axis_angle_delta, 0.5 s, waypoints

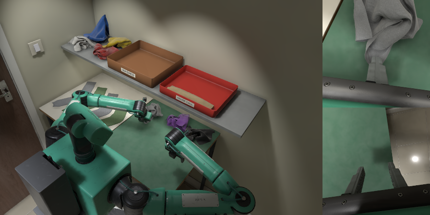R 436 -211 931, 26 1 -97, 0 -100 -1, 50. L 651 186 796, 41 11 -91, 26 -97 0, 0. Base. Camera -263 -590 1960, 61 44 -66, 60 -80 3

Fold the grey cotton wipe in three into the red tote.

right position: 0.0 0.0 0.0
left position: -1.2 -0.3 -0.4; rotation: -0.24 0.97 0.02 3.2
base: 0.0 0.0 0.0
